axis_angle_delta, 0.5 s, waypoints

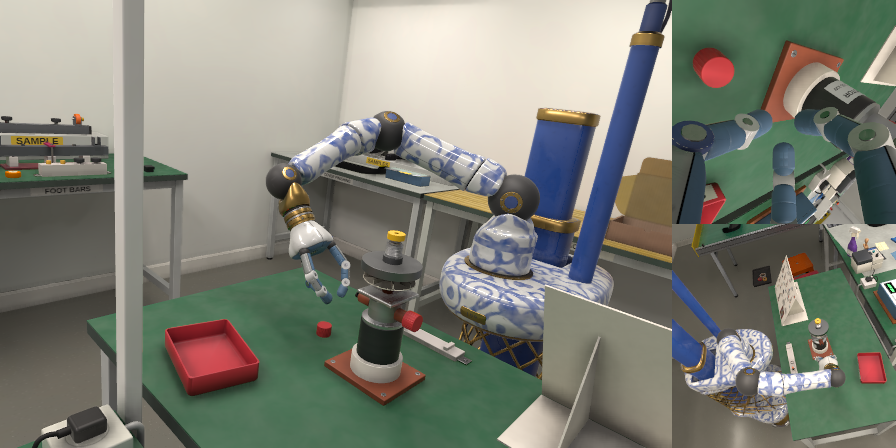R 496 -133 850, -1 67 -74, 15 74 66, 21, tips 0 -19 146, 16 9 147, -16 9 146. Base. Camera 1114 425 1225, -71 -65 -27, -70 71 12

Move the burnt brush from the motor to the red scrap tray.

position: 0.7 1.4 2.6; rotation: 0.91 0.35 -0.22 32.4; gripper: 2.1; index: 0.0 0.0 0.0; middle: 0.0 0.0 0.0
base: 0.0 0.0 0.0
